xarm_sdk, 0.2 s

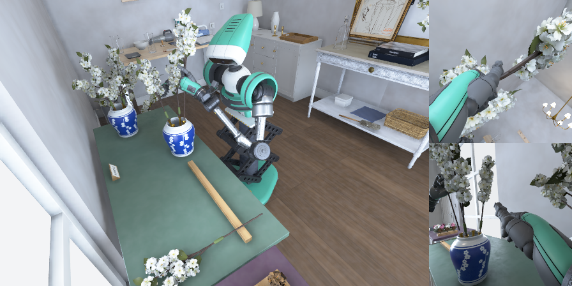R 381 -296 997, 9 89 -45, 75 24 62, 0, tips 64 96 79, 23 64 95, 5 66 100, -12 62 95, -30 56 82. L 366 2 1239, -34 -85 41, -92 19 -35, 0, tips 56 -99 78, 23 -50 63, 5 -44 53, -12 -43 53, -30 -48 57. Base. Camera 786 1019 1591, -37 -71 -60, -85 52 -9
right.set_servo_cartesian([381.0, -295.8, 996.5, 126.0, -40.2, 149.3])
right.set_gripper_position(0)
right.move_thumb(63.9, 96.1, 79.4)
right.move_index(22.7, 64.4, 95.1)
right.move_middle(4.8, 66.2, 100.5)
right.move_ring(-12.4, 61.6, 94.9)
right.move_little(-30.1, 55.9, 82.0)
left.set_servo_cartesian([365.8, 1.6, 1239.4, -40.3, -57.3, 113.6])
left.set_gripper_position(0)
left.move_thumb(55.7, -99.1, 77.7)
left.move_index(22.6, -50.2, 63.1)
left.move_middle(5.3, -44.0, 52.8)
left.move_ring(-12.3, -42.7, 53.3)
left.move_little(-29.7, -48.2, 57.5)
base.move(0.0, 0.0, 0.0)

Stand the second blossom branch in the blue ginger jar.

right.set_servo_cartesian([380.9, -295.8, 996.8, 126.0, -40.1, 149.3])
right.move_index(22.7, 64.3, 95.0)
right.move_middle(4.8, 66.1, 100.4)
right.move_ring(-12.4, 61.5, 94.8)
right.move_little(-30.1, 55.8, 81.9)
left.set_servo_cartesian([368.1, 0.9, 1228.8, -39.5, -56.9, 112.6])
left.move_index(22.6, -51.1, 62.8)
left.move_middle(5.3, -44.5, 52.4)
left.move_ring(-12.4, -43.5, 52.8)
left.move_little(-29.8, -48.3, 57.3)
base.move(-0.1, -0.1, 0.0)
